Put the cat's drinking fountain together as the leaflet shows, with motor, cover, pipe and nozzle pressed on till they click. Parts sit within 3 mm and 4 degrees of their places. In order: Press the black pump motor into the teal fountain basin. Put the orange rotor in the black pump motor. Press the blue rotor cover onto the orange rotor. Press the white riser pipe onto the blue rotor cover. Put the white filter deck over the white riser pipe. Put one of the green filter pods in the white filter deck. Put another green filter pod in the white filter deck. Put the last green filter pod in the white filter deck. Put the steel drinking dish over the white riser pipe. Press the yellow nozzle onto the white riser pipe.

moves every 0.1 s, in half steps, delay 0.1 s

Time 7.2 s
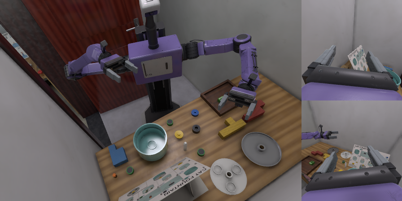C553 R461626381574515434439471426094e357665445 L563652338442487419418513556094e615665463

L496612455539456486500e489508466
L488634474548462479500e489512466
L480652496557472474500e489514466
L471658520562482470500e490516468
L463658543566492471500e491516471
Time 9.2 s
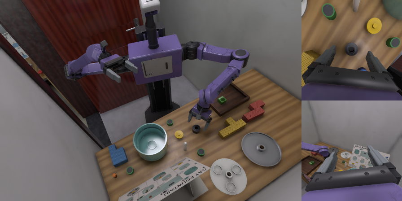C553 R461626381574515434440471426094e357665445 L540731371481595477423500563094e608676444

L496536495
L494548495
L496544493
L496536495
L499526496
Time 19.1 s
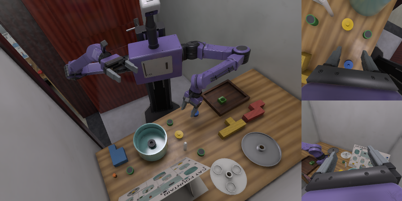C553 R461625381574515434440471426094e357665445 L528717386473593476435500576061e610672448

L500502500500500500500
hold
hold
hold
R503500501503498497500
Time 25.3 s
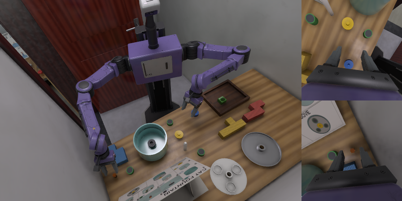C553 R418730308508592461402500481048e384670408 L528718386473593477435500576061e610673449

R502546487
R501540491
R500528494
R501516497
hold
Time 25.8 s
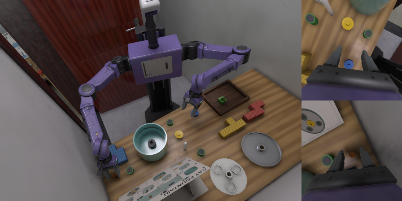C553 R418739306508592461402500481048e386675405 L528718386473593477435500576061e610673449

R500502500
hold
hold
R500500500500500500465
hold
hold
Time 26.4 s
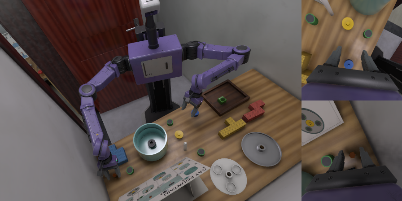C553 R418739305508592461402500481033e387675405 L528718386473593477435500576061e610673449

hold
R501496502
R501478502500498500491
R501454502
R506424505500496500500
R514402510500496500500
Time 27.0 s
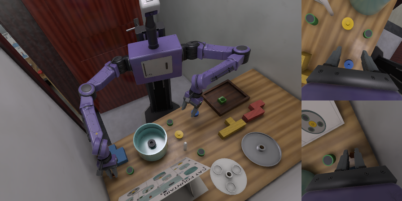C553 R418736306508592461402500481020e386674406 L528718386473593477435500576061e610673449

R526392521500494500500
R537394530501494502500
R553406542501494502500
R567418552502494499500
R578438562502492499500
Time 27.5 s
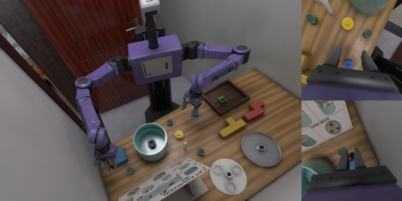C553 R425713311509592461403499477020e385663409 L528718386473593477435500576061e610673449

R584456568502492499500
R590476573500494500500
R593490576500494500500
R595504575500494500500
R595514575502492499500
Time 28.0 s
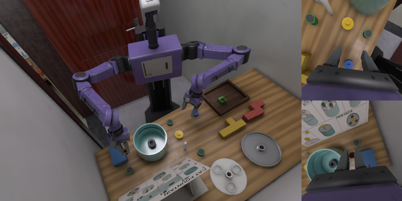C553 R444703326511592461404499472020e384657412 L528718386473593477435500576061e610673449

R592524574502492499500
R590534573
R582544567500494500500
R570550556499494498500
R547554538
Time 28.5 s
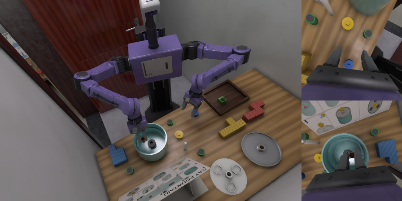C553 R465709343512592462406499467020e388655410 L528718386473593477435500576061e610673449

R522552518502496499500
R506536506
hold
hold
hold
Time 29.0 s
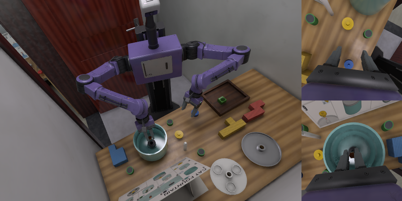C553 R471719348514592463407500464020e390658407 L528718386473593477435500576061e610673449

R497520499
R497542497
R497556499
R499552498
R500544500
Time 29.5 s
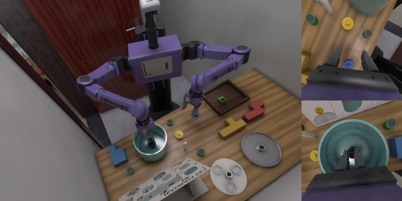C553 R471725348514592463407500464020e390660406 L528718386473593477435500576061e610673449

R500534500
R501526502
R500520500
R500514500
R498510501
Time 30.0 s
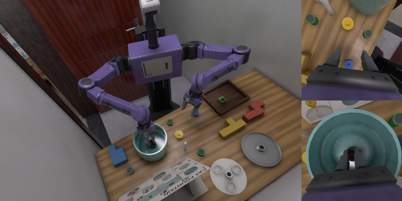C553 R471733348514592463407500464020e391664405 L528718386473593477435500576061e610673449

hold
hold
hold
R500502500500500500512
hold
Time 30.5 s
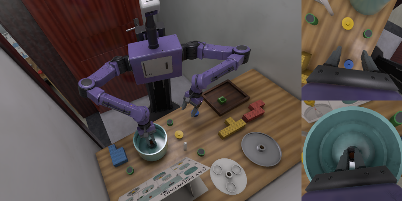C553 R471734348514592463407500464020e391664405 L528718386473593477435500576061e610673449

hold
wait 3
R498474507 L514490512
R492444513e484482516 L527486525
R480412523e469472529 L545502544
R466402532 L555528556500500500512
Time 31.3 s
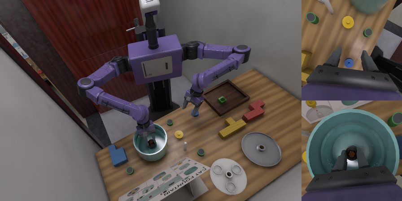C553 R470730348514592463407500464032e389662406 L530717388473593477435500576061e612673452

R446404536 L558550559
R432416538 L552560553502500499500
R416432539 L537562539
R406446542 L523556526
R398462542 L512536511
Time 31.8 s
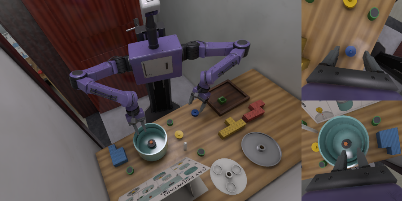C553 R458710357514592463407500464032e377657418 L542727400473593477434500576073e618678470

R394472542
R391484540
R391490540 L500500500
R399496538
R413496531
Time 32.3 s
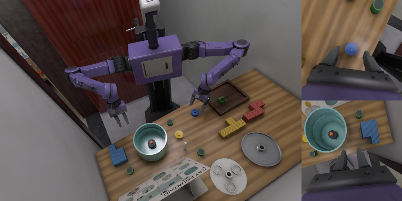C553 R434703366515592463407500464032e360666437 L544732401473594477435500576073e619680472

R445500519
R475500508
hold
R500500500
hold
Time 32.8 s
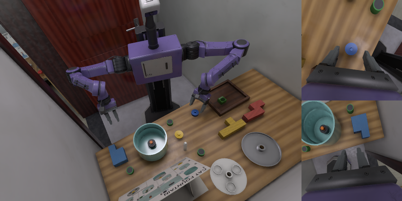C553 R422703370514592463407500464032e355674446 L544731401473594477435500576073e619680472

L498502501
L495520497
L492540496
L492552494
L492550494
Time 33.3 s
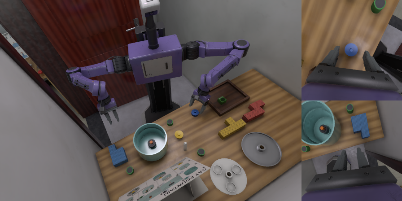C553 R422703370514592463407500464032e355674446 L543735401473594477435500576073e618680471

L494540495
L495530497
hold
L500506500
hold
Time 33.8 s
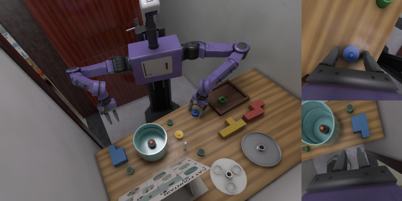C553 R422703370514592463407500464032e355674446 L542743400473594477435500576073e618682468

hold
L500500500
L500500500500500500460
L500500500500500500460
L500500500500500500460
L500500500500500500490
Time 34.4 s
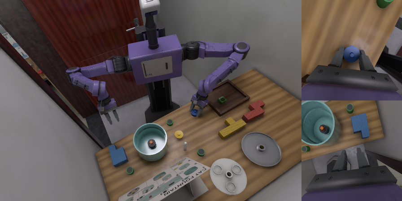C553 R422703370514592463407500464032e355674446 L542744400473594477435500576047e618682468

L499496498500500500490
L494480495500498500490
L486458490
L468440477500496500500
L446430462500496500500e477480427
L430430451500496500500e467478408
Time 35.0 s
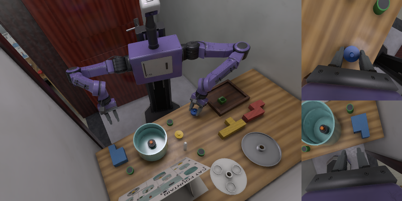C553 R422703370514592463407500464032e355674446 L539737398473594477433500575047e617680465

L419434443500496500500
L416440440498494501500
L414444439498494501500
L412448440498494501500
L411452438500494500500
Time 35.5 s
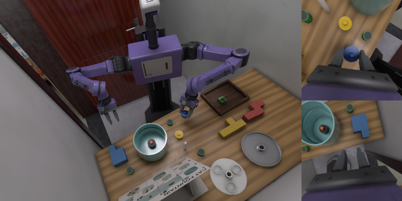C553 R422703370514592463407500464032e355674446 L521723385475594476430500572047e607673443

L409456436498494501500
L408458434498494501500
L408462434498494501500
L408466434498494501500
L408472432498494501500
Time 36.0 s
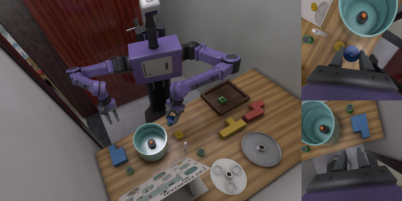C553 R422703370514592463407500464032e355674446 L500712370476594475427500568047e587666424

L405478431
L405492431498494501500
L408506432498494501500
L421532441496494501500
L439552454496496501500
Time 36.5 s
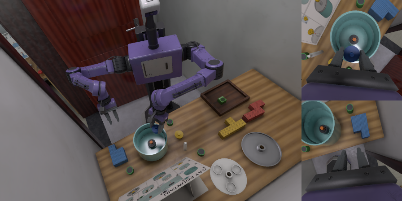C553 R422703370514592463407500464032e355674446 L478708355478594474424500565047e561664414

L468562472
L489556487498498501500
L501536496
hold
hold
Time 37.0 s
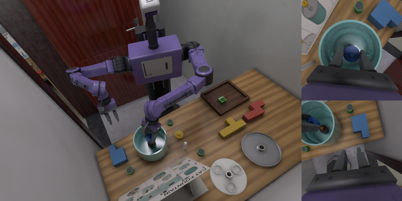C553 R422703370514592463407500464032e355674446 L470720349478594472423500563047e551670411

hold
L503520501
L503540501
L502552499
L500548500
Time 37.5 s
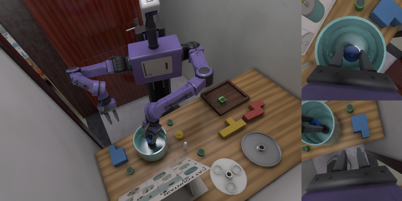C553 R422703370514592463407500464032e355674446 L470725349478594472423501563047e552672411

L500540500e501528497
L500532500
L500524500
L500516500
L500512500
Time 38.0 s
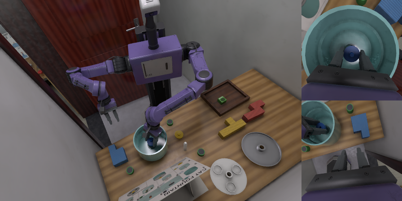C553 R422703370514592463407500464032e355674446 L470733349478594472423500563047e552677411

L500508500
hold
hold
L502514499
L502524499
L502530499
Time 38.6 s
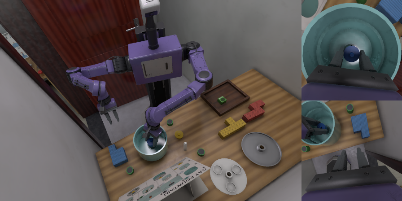C553 R422703371514592463407500464032e355674446 L470734349478593472423500563047e552678411

L503536501
L503540501
L503542501
hold
hold
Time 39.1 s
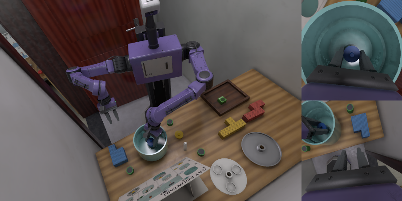C553 R422703371514592463407500464032e355674446 L470735349477593470422501563047e553679411

hold
L502524499
L503514501504500499500
L502504499
L502498499502500499500
L500496500
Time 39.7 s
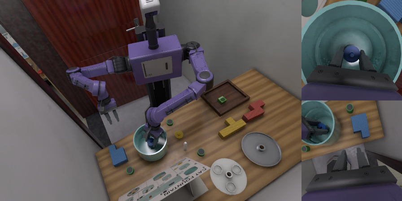C553 R422703370514592463407500464032e355675446 L470735349477593471422500563047e553679411

hold
hold
L503496501500500500515
hold
hold
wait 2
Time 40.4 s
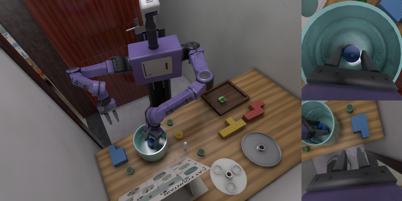C553 R422703370514592463407500464032e355674446 L470734349477593471422500563062e553679411

hold
hold
hold
hold
L503470503497498503500
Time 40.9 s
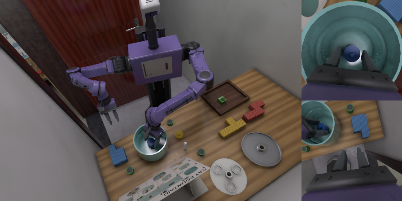C553 R422703370514592463407500464032e355674446 L470734349477593471422500563062e553678411

L509438508492496507500
L521406512486494509500
L534394516485494511500
L552396517483494512500
L568406516483494512496
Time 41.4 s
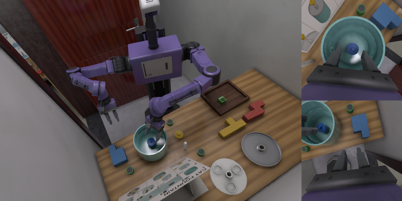C553 R422703370514592463407500464032e355674446 L475717351472588462420501560062e561672413

L587428517483492512500
L601450515483492512500
L611480513485492511500
L616504510485494513500e611534566
L614526504483494512500e607550573
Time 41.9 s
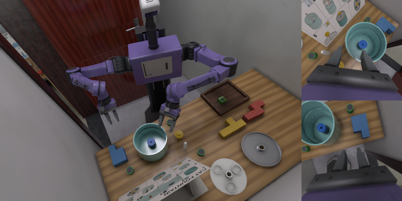C553 R422703370514592463407500464032e355674446 L496704355467579448417501555058e584669422

L611542501483492512500e593558576
L604554497483492512500e579554578
L596562493485492511500e565550574
L574562487487494511500
L551554482488496508500
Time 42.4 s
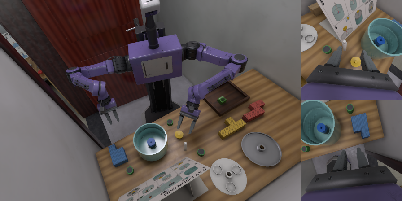C553 R422703370514592463407500464032e355674446 L520715354463568436413500550058e605680440

L525536486
L510518493496498501500
hold
hold
hold
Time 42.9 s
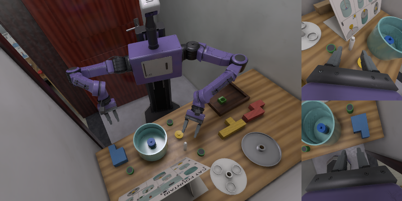C553 R422703370514592463407500464032e355674446 L525721352462563432413500549058e609685445

L490514482
L481528466
L476540455
L475542453
L479538458
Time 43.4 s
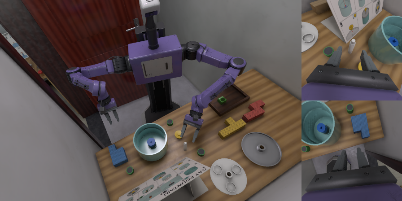C553 R422703370514592463407500464032e355674446 L522726346462564433413500549058e605687440

L481530466
L486524475
L490516482
L495510491
hold
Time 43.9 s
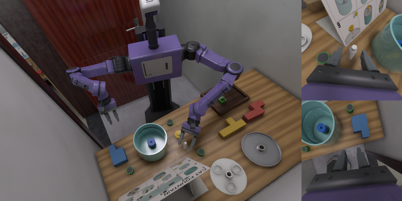C553 R422703370514592463407500464032e355674446 L518733339462564433413500549058e600690434

hold
hold
L500500500500500500460
L500500500500500500460
L500500500500500500460
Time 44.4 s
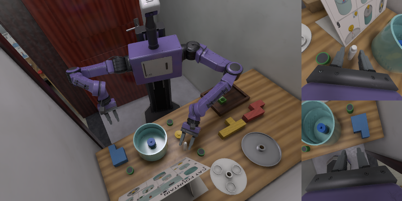C553 R422703370514592463407500464032e355674446 L518733339462564433413500549028e599690434

L500500500500500500482
L500496500
L500476500
L500450500
L496418501500502500500
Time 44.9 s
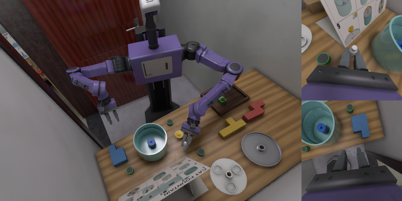C553 R422703370514592463407500464032e355674446 L518731339462564433413500549017e599690433

L486398502500506500500
L468388506500508500500e492460488
L449390510500510500500e479458479
L427406514500510500500e468460470
L409422518500510500500e457464463
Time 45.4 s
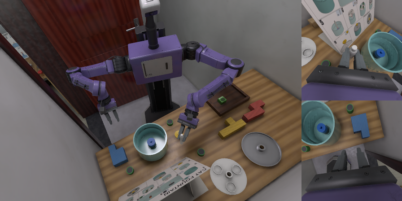C553 R422703370514592463407500464032e355674446 L511707340459563434415500553017e598681431

L393444521500508500500e445470457
L386462523500508500500
L379486523501510502500
L379502523499510503500
L388520523498510501500
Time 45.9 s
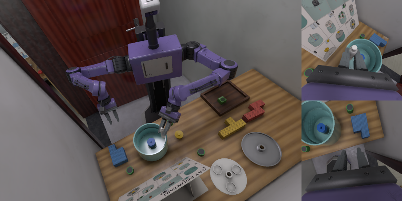C553 R422703370514592463407500464032e355674446 L486698345454564438419500559017e585673422

L403534520498508501500
L437546513
L471548507
L495534504500502500500
hold
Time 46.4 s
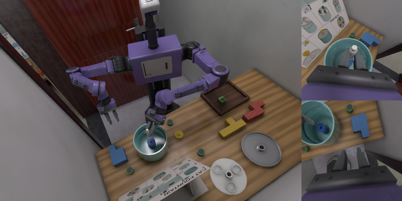C553 R422703370514592463407500464032e355674446 L470706348451563440422500563017e573676416

hold
L500500500
hold
L500502500
L500518500
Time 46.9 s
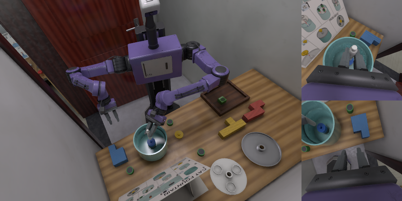C553 R422703370514592463407500464032e355674446 L470707348451563440423500563017e573677416

L497536499
L497546499
L499542498
L500534500
L501526502
